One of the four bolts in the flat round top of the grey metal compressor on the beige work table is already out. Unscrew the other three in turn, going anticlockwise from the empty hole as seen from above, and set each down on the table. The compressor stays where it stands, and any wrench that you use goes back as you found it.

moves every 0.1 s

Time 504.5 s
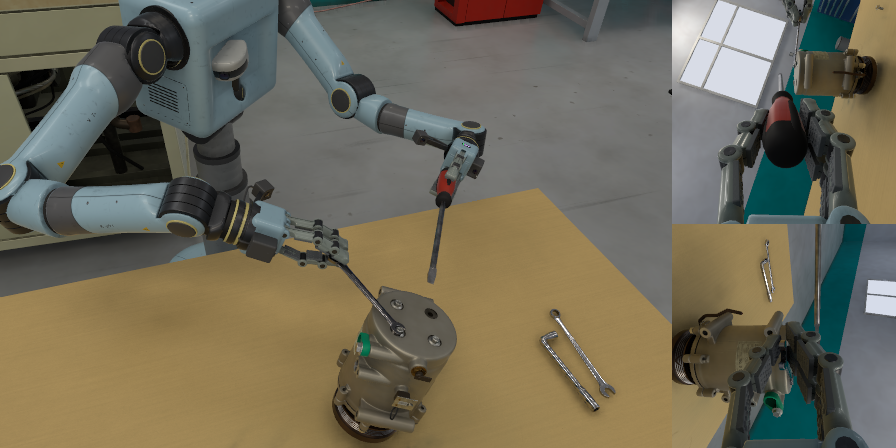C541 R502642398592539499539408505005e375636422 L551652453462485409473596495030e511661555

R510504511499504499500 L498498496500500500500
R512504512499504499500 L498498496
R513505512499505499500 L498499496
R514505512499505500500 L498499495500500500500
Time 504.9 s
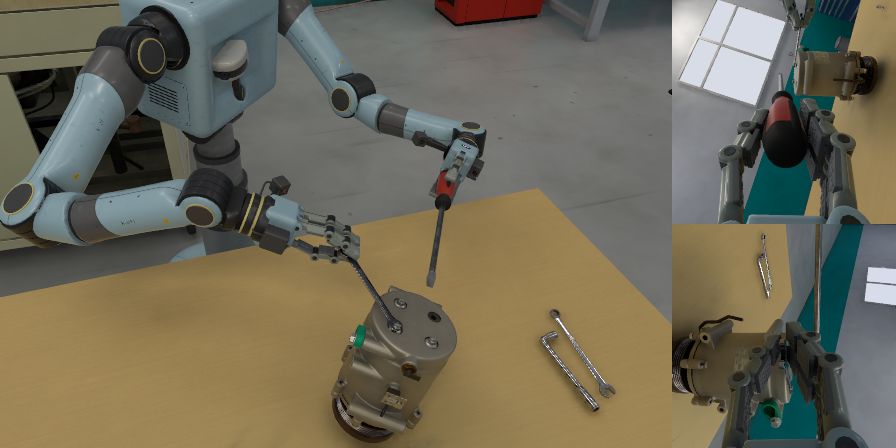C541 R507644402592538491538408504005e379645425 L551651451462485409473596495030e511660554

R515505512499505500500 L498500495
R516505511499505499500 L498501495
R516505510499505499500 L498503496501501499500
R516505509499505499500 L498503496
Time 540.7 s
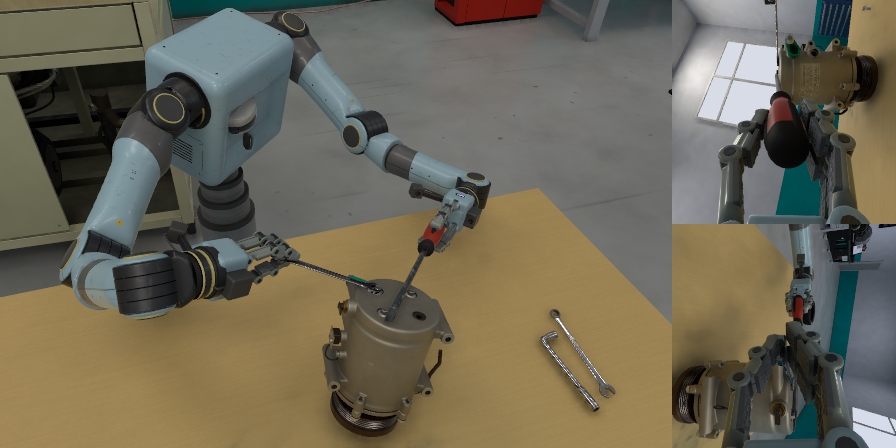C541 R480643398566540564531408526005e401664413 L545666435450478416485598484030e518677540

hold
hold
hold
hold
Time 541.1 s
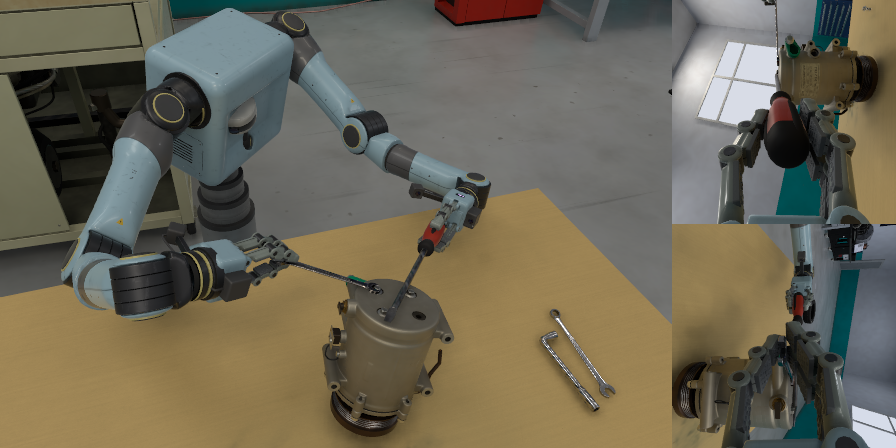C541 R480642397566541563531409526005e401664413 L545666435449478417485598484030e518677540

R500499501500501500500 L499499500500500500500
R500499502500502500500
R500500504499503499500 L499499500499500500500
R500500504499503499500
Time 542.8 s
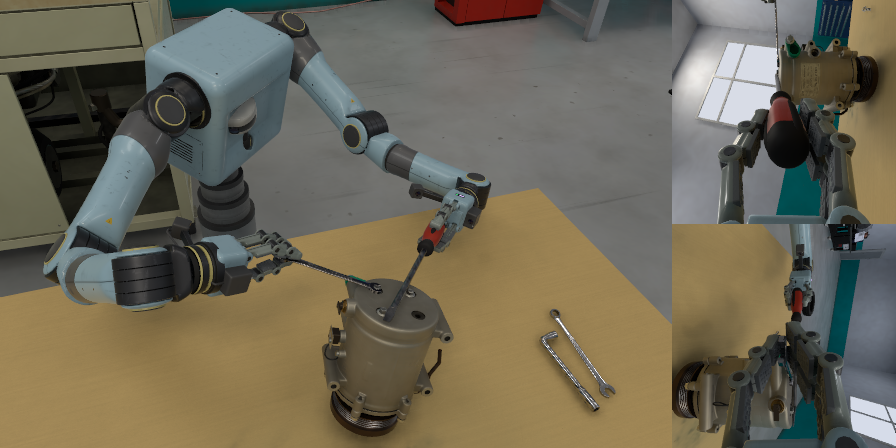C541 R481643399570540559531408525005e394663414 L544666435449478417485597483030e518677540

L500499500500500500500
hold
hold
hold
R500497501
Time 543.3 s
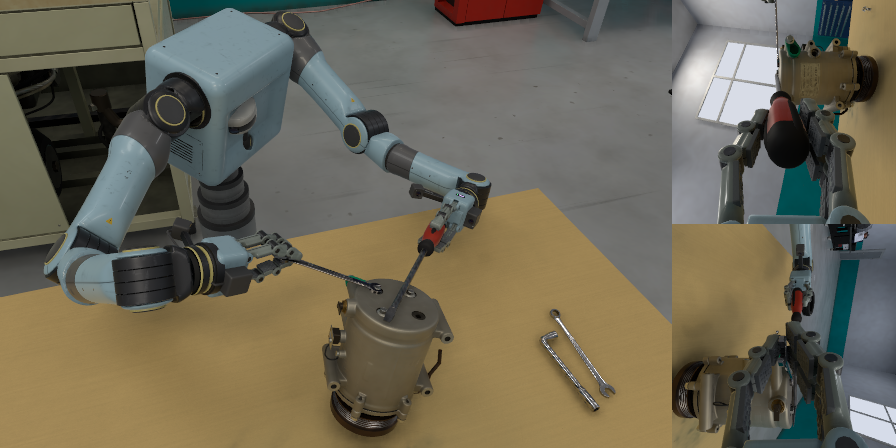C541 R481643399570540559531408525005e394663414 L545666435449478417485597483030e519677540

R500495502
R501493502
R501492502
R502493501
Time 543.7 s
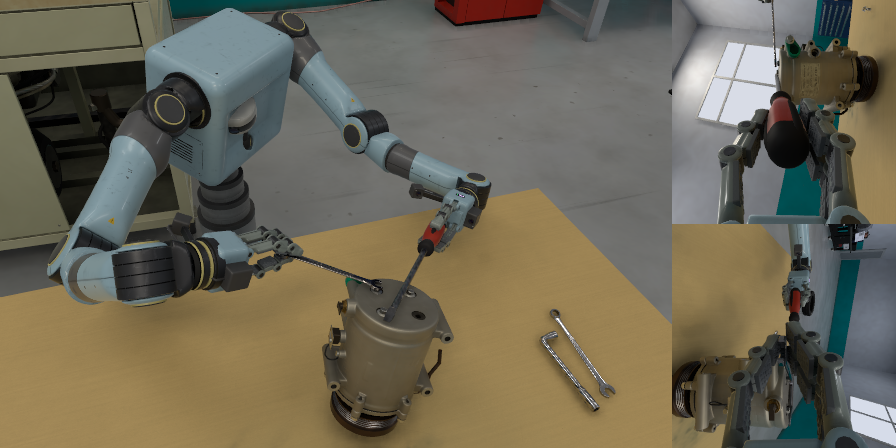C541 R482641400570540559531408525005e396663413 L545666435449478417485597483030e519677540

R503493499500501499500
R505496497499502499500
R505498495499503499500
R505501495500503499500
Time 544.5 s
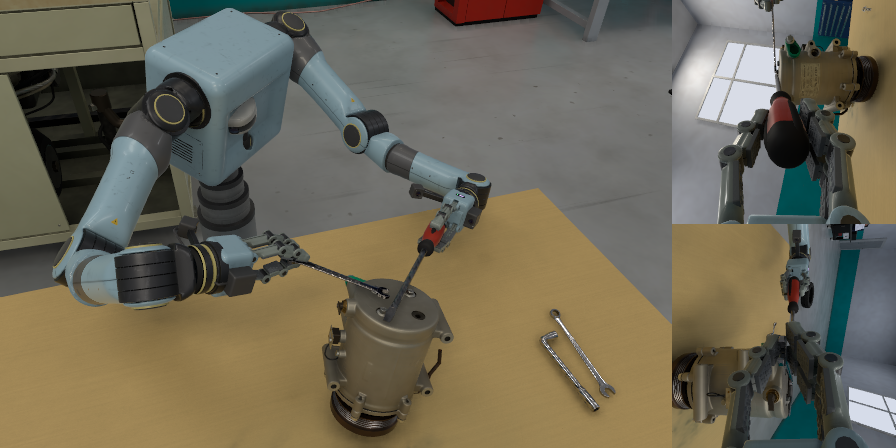C541 R484641397573539556531408524005e397664413 L544666435449478417485597483030e519677540

R499504500
R499502500
hold
hold
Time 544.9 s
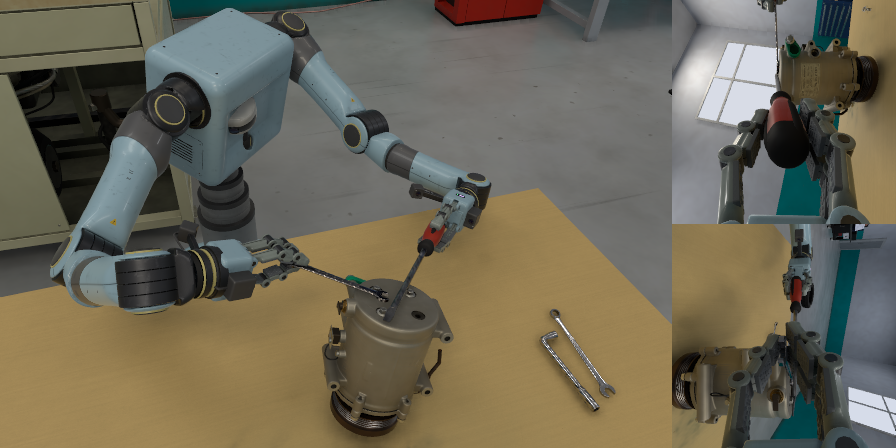C541 R484643396573539556531408525005e397664413 L544666435449478417485597483030e519677540

hold
R500501502500501500500
R500502504
R501503506499501500500
R502502508
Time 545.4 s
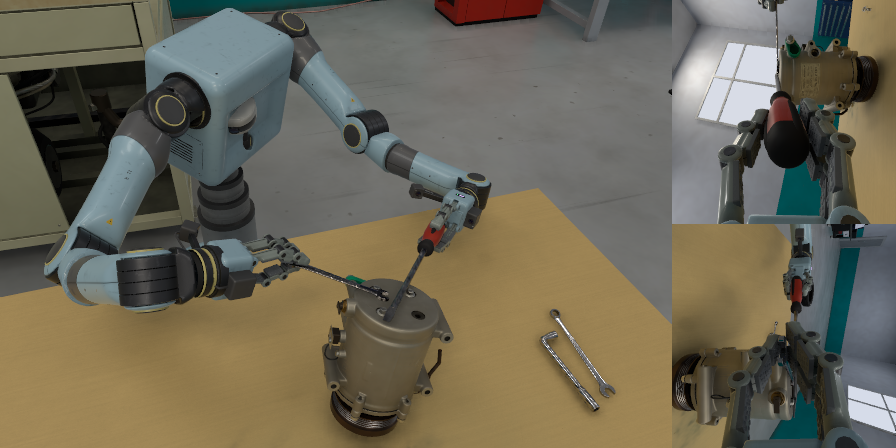C541 R484643397574539555531408524005e394663414 L544666435449478417485597483030e519677540

R503502509
R503502509501500500500
R502501507
hold
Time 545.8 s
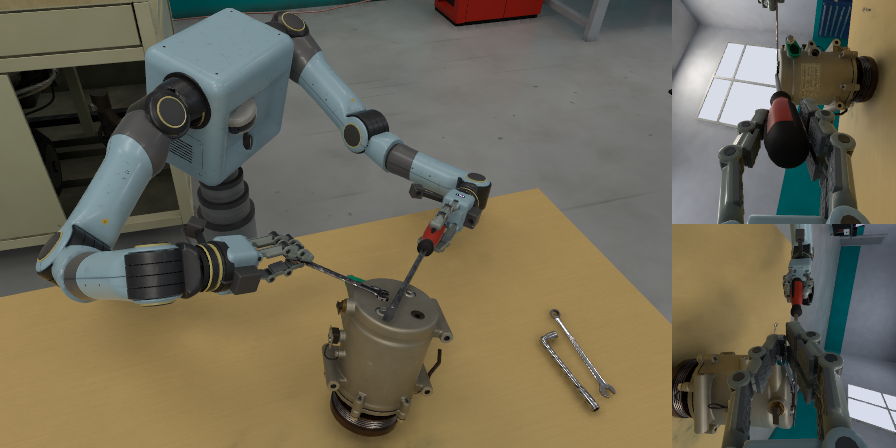C541 R486645400574539554531408524005e391663414 L544666435449478417485597483030e519677540

hold
hold
R501501504500500500500
R504503508500501499500
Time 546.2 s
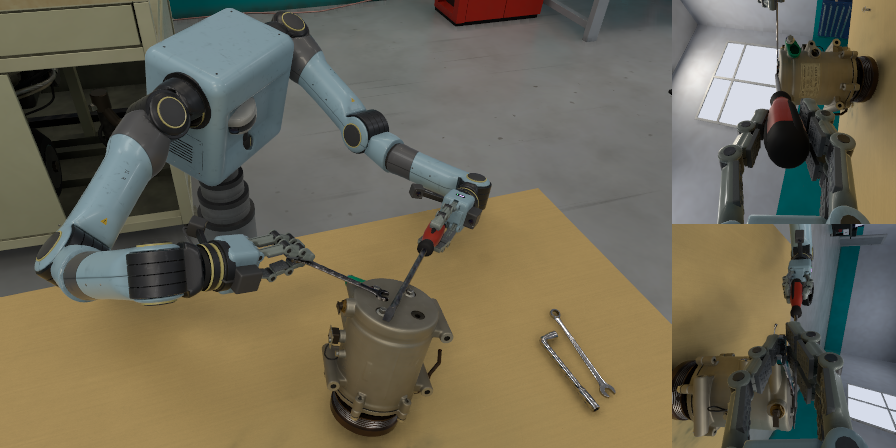C541 R486645401574539554531408524005e391663414 L544666435449478417485597483030e519677540

R506504512
R507504513
R509504514
R510505514
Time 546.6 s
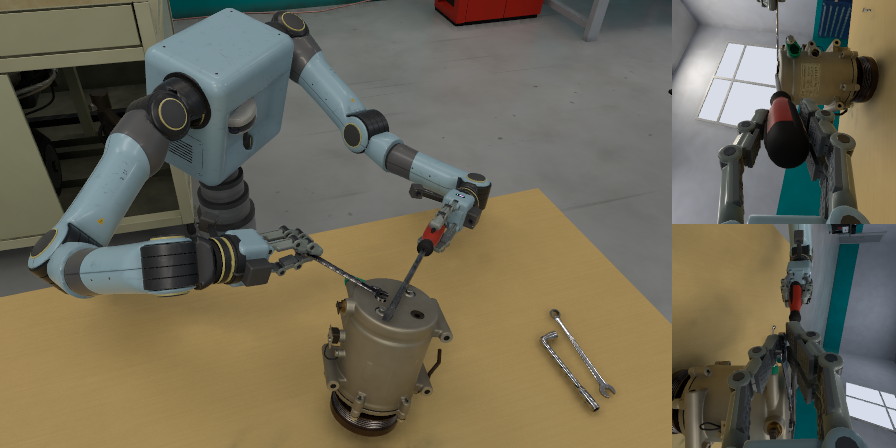C541 R490647406575538553530408524005e388662415 L544666435449478417485597483030e519676540

R511505513501500500500
R512505512
R512504511
R512504510
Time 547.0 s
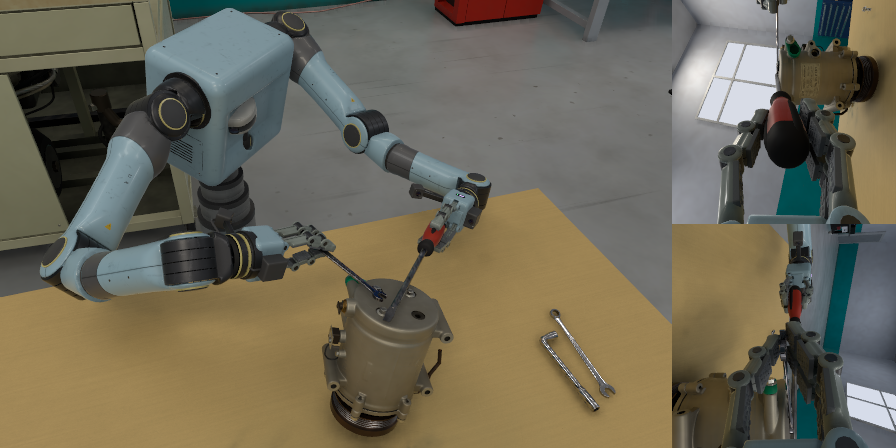C541 R495649411575538554530408523005e391666415 L544666435449478417485597483030e519677540

R511503508501500499500
R510502507
R506499504500502499500
R502496501499504499500
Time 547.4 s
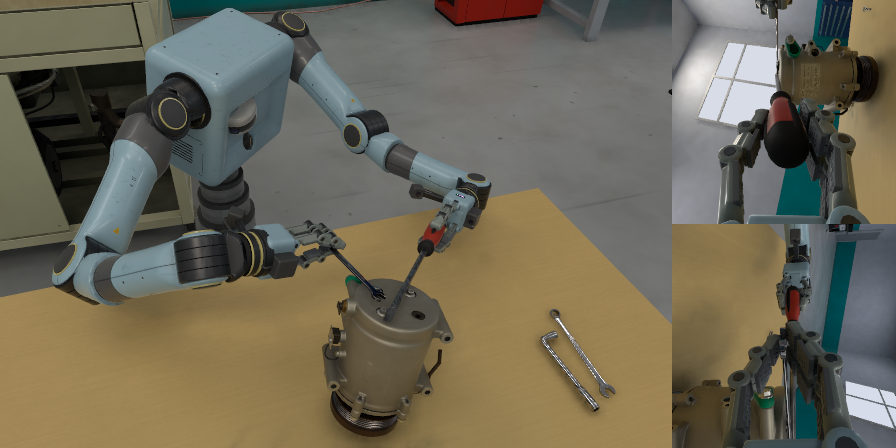C541 R498650413577537553529407522005e395670416 L545666435449478417485597483030e519677540

R503496500498508498500
R508498500497511497500
R511500500497512497500
R510501500497511497500
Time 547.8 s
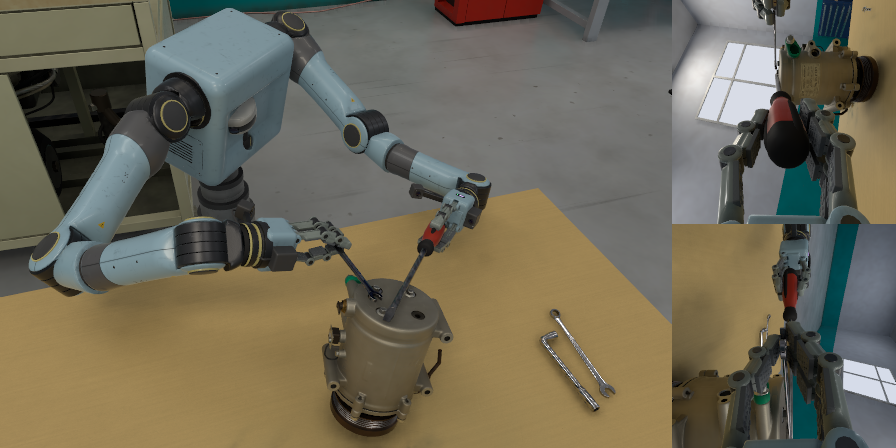C541 R501649413584536540530407521005e387665416 L544666435449478417485597483030e519677540

R507501499498509498500
R504501499499506498500
R502500499499503499500
hold
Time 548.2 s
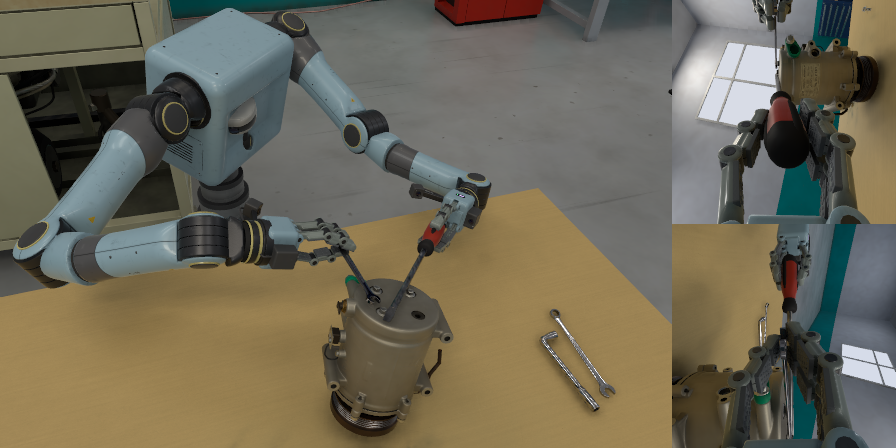C541 R503650412588535533529407521005e383660416 L544666435449478417485597483030e519677540

hold
hold
R500499499501500500500
hold
R501499497502499501500
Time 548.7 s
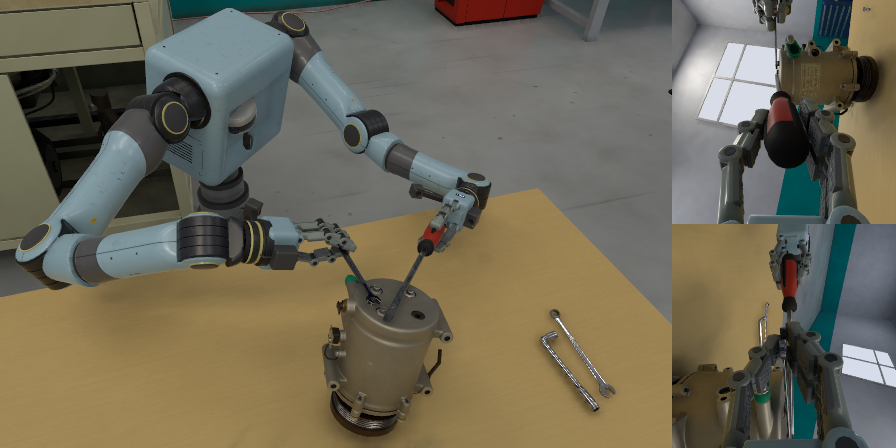C541 R503650412588535534529406520005e383661416 L544666435449478417485597483030e519677540

R501499497502498501500
R501499498502498501500
hold
hold
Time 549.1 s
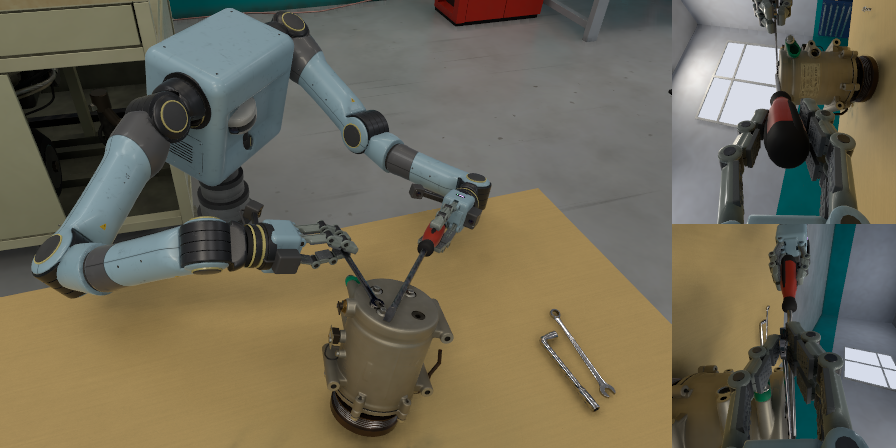C541 R504650411586535536530406518005e388666416 L545666435449478417485597483030e519677540

R500500500
hold
hold
hold
R500499499
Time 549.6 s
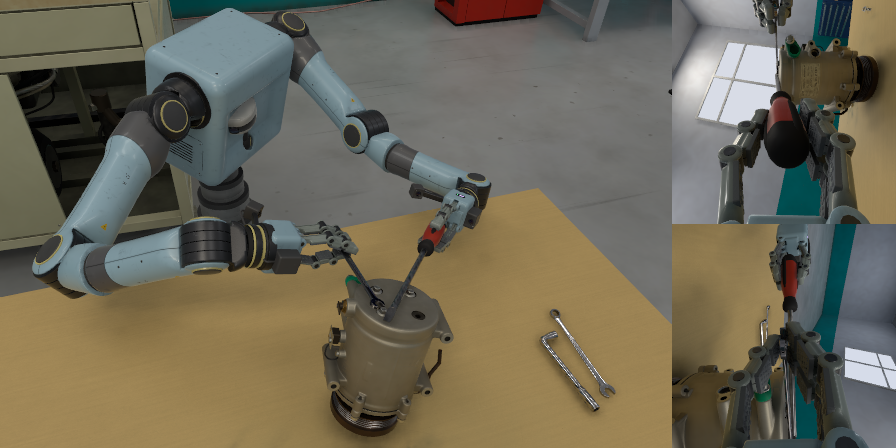C541 R504650411586535536530406518005e388666416 L545666435449478417485597483030e519677540

R501498498
R502498497
R502499497
R501500498
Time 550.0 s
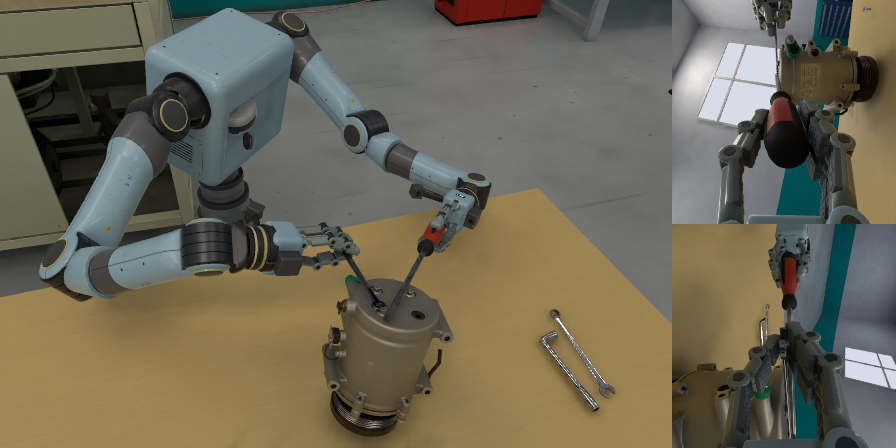C541 R504650409586535536530406518005e391668416 L545666435449478417485597483030e519677540

R501499498
hold
hold
hold
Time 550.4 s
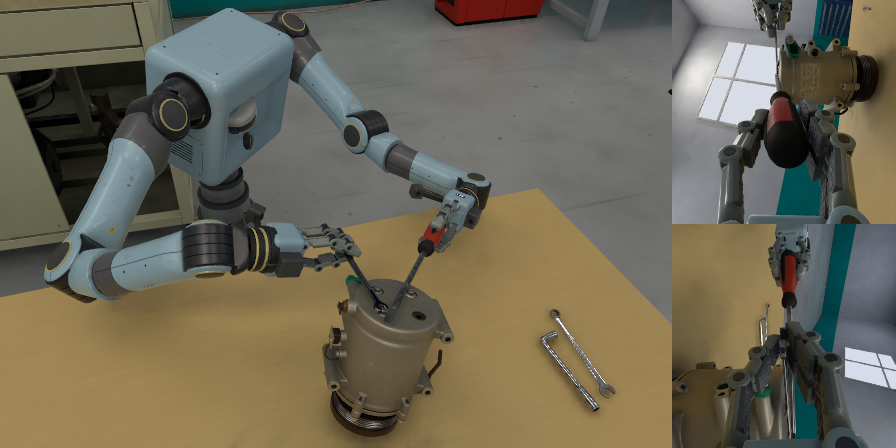C541 R505650409586535536530406518005e392669416 L545666435449478417485597483030e519677540

L499499501
hold
L499499501499500500500
hold
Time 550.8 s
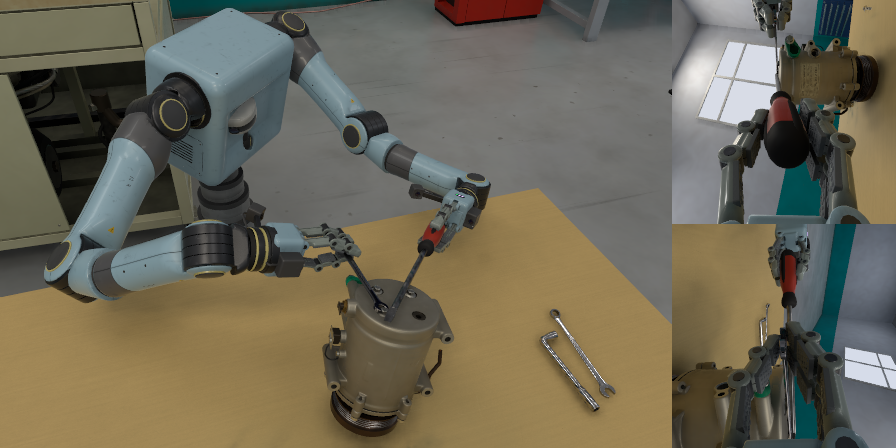C541 R505650409586535536530406518005e392669416 L544666435450478417485597483030e518677540

L499498500499501501500
R500499500 L499498500499501501500
R501499499
R501499498 L500499501499500500500
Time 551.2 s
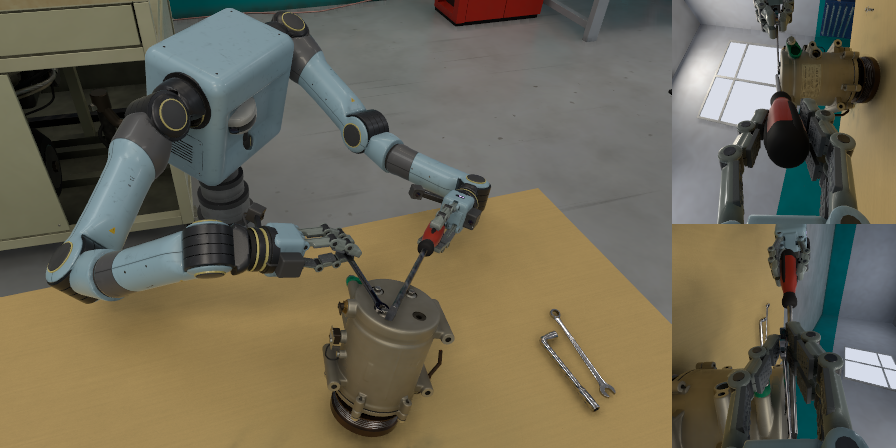C541 R505650409586535536530406518005e392670416 L544666435449477417484597482030e519676540

R501499498 L500499501
R501499498
hold
hold
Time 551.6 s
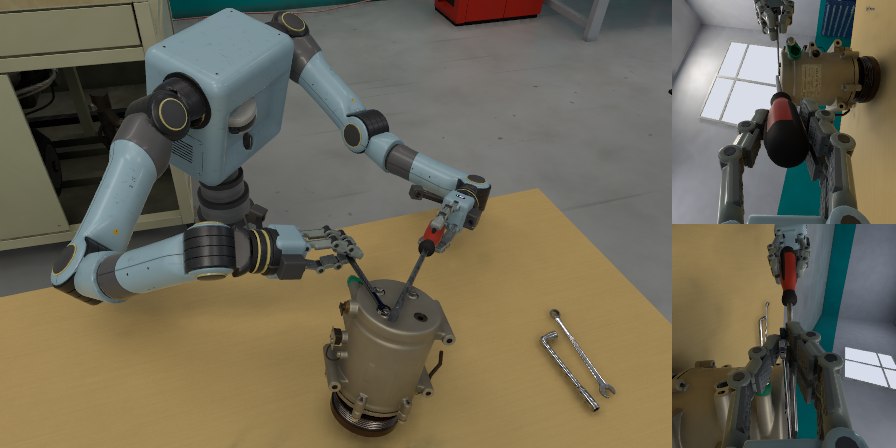C541 R505650408586535536530406518005e394671416 L545666435450476417484597482030e519676540

hold
R501498501500501501500
R504498502500502501500
R506498502500504500500
R506500502500504499500
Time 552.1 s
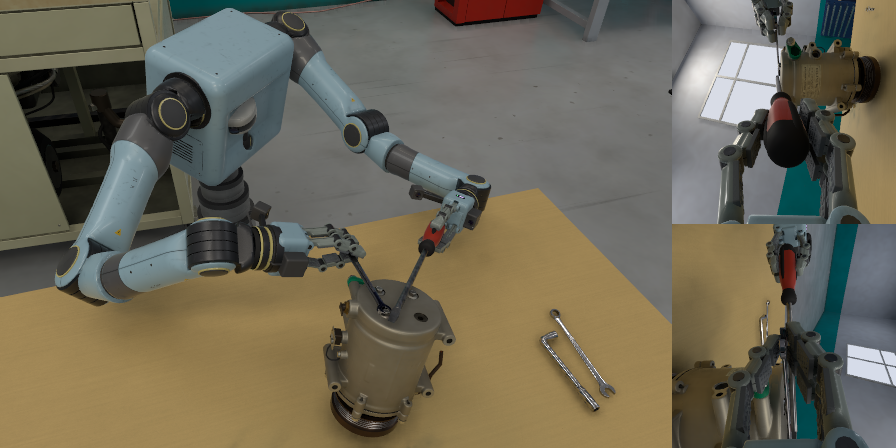C541 R507649408587536535532407517005e395672416 L545666435449476417484597482030e519676540

R506501502499505499500
R506502502498505499500
R506502503498505499500
R505502504499504498500
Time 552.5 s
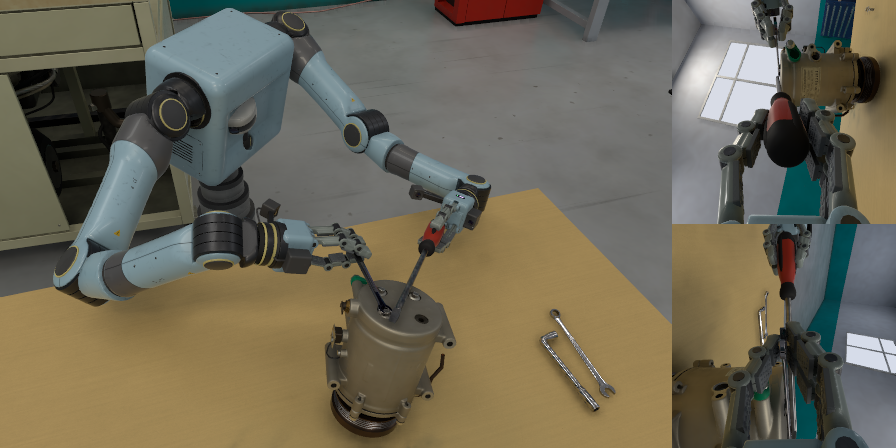C541 R509650409589535528532407517005e394672416 L545666435449476417484597482030e519676540

R504501504
R503501503500501499500
hold
hold
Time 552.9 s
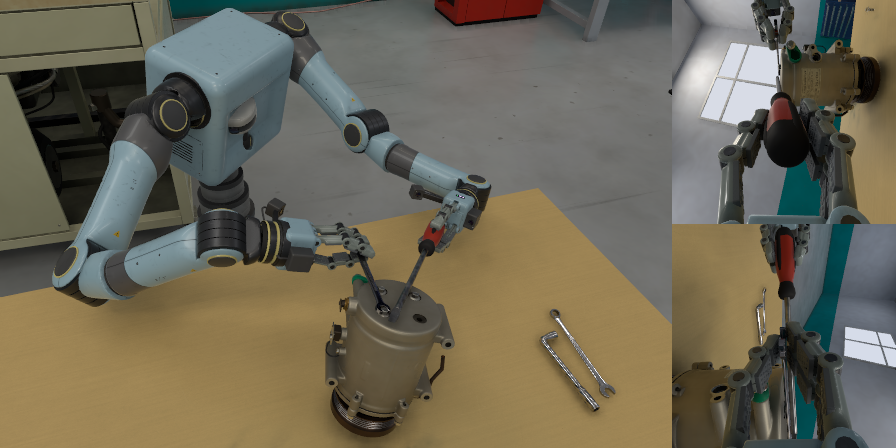C541 R511651410591534524530406516005e394673417 L545666435449476417484597482030e519676540

hold
R497498500501498501500
R495497500501496502500
R494497500501495502500
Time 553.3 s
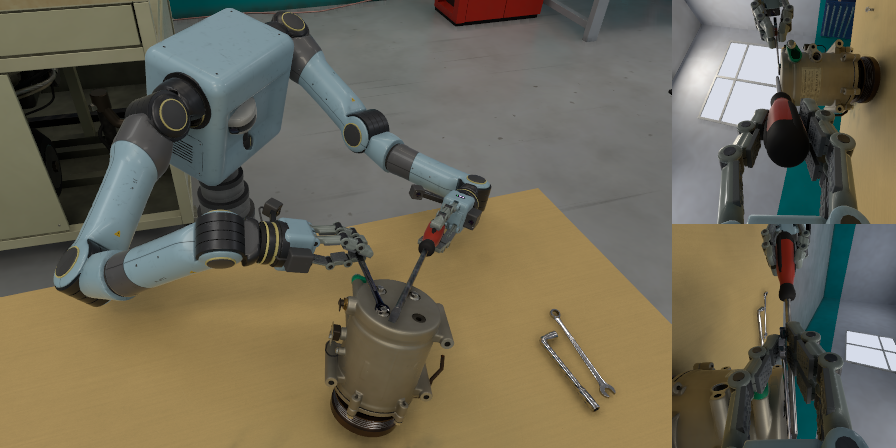C541 R510650409590535528531406516005e394673417 L545666435449476417484597482030e519676540

R494497500501495501500
R495498500
R496499500500498500500
R497500501
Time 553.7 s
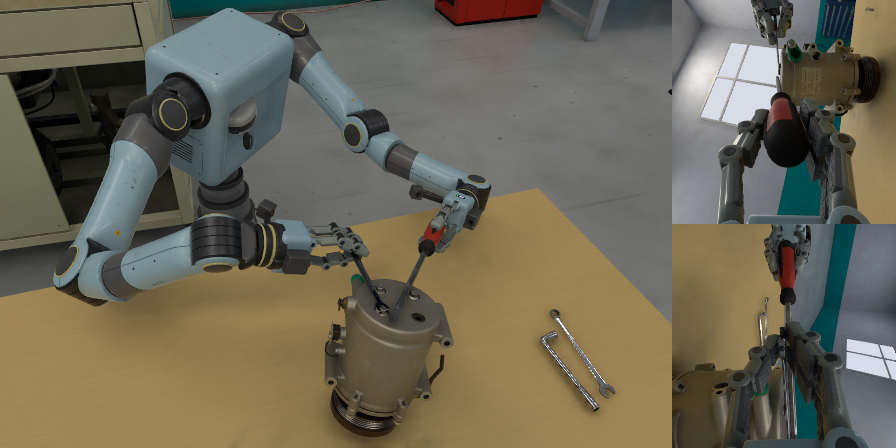C541 R508650409588535532531406517005e394672416 L545666435449476417484597482030e519676540

L499499501500500500500
hold
L499499501501500499500
hold
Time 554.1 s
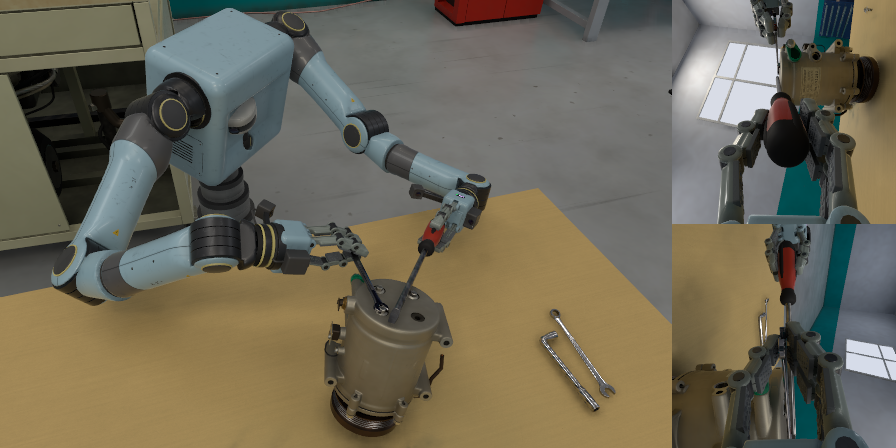C541 R508650409588535532531406517005e394672416 L544666435449478417485597483030e519677540

hold
hold
R501500501499502500500 L500499500
R503500502499503499500
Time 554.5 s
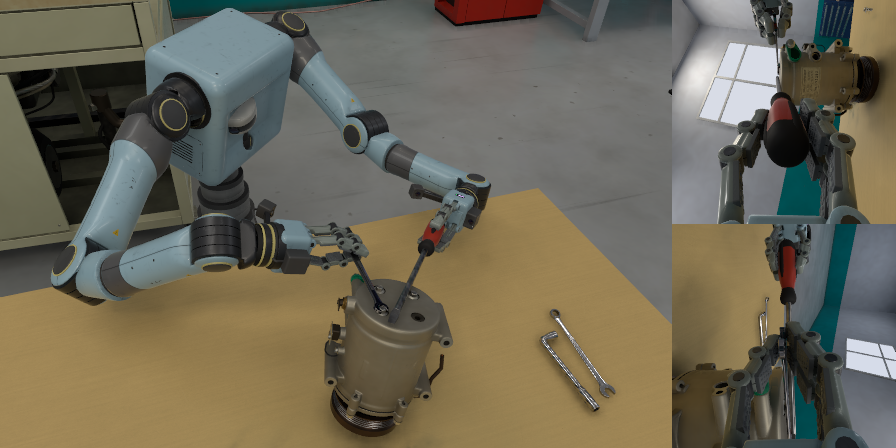C541 R508650409588535531531407517005e394672416 L544666435449477417485597483030e519677540

R504501502499504498500 L500499500501500499500
R504501502499503498510
R502501502500502498507 L499500500501500500500
R501499502501501497500
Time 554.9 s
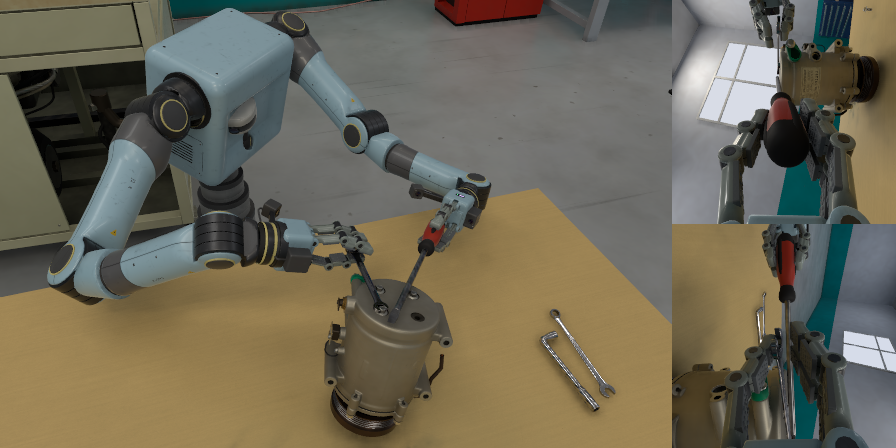C541 R510651410591533527529406516013e392672417 L544666435449477417485597483030e519677540

R500498501501500496500
R500497500501500496500 L500499500
R500499500501500496500
R500499501501500497500
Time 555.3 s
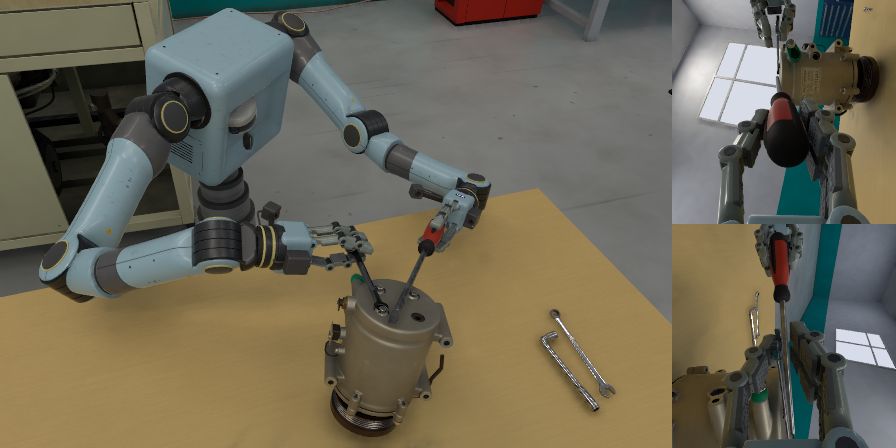C541 R510650410592527527524404515013e389670417 L544666435449477417485597483030e519677540

R504500503501499498500
R509501504501498499500
R512503504501498499500 L500500500501500499500
R511502505501498500500
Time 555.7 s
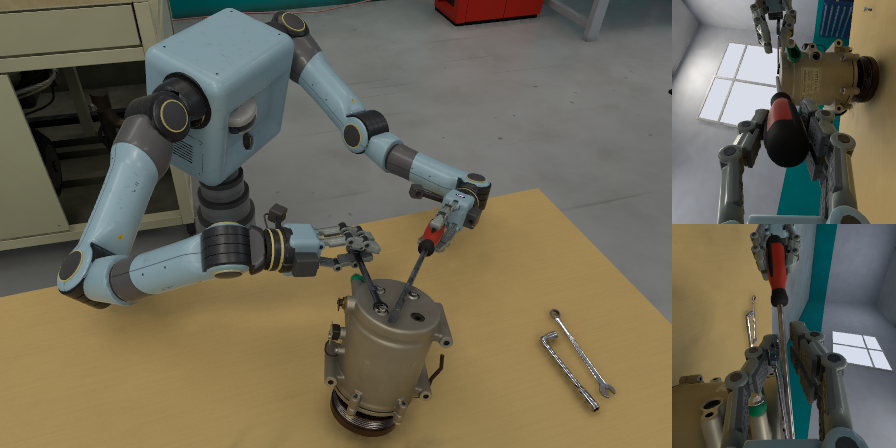C541 R513651411592526529522404514013e394676418 L544666435449478417485597483030e519677540

R507500504
hold
hold
hold
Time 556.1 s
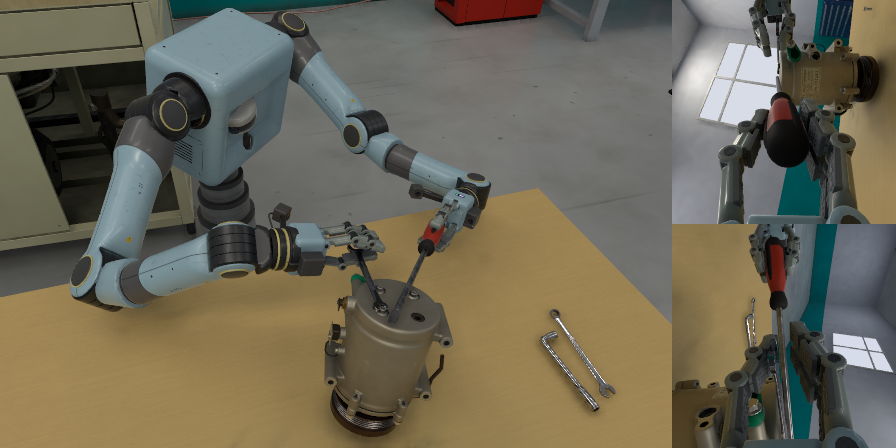C541 R515651412592526530523404514013e398679418 L544666435449478417485597483030e519677540

hold
hold
hold
R498499501500499500500
R497498500500498500500
